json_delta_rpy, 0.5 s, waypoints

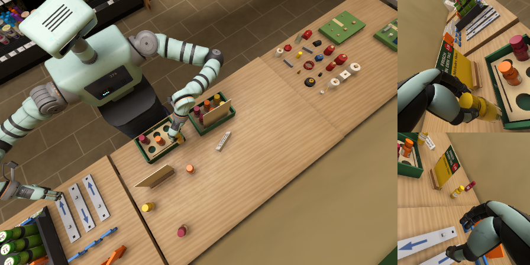R 377 -421 240, 0 0 -100, 82 57 0, 44, tips 12 11 104, 18 68 105, 3 68 105. L 447 111 179, 0 0 -100, -44 90 0, 23, tips 13 -20 104, 19 -55 105, 4 -56 105. Base. Camera 743 86 956, -30 14 -95, 58 81 -6

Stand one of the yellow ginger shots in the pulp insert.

{"right": {"position": {"x": 0.2, "y": -0.1, "z": -0.1}, "thumb": {"thumb_x": 0.1, "thumb_y": -0.3, "thumb_z": 0.0}, "index": {"index_x": 0.0, "index_y": 0.1, "index_z": 0.0}, "middle": {"middle_x": 0.0, "middle_y": 0.1, "middle_z": 0.0}}, "left": {"position": {"x": -55.7, "y": -8.9, "z": -0.4}, "rotation": {"roll": -0.2, "pitch": 0.2, "yaw": -33.4}, "grip": 0.10, "thumb": {"thumb_x": 1.6, "thumb_y": -16.1, "thumb_z": -4.0}, "index": {"index_x": -1.0, "index_y": 10.5, "index_z": -3.0}, "middle": {"middle_x": 0.3, "middle_y": 5.3, "middle_z": -1.9}}, "base": {"forward": 0.0, "left": 0.1, "turn_left": 0.0}}
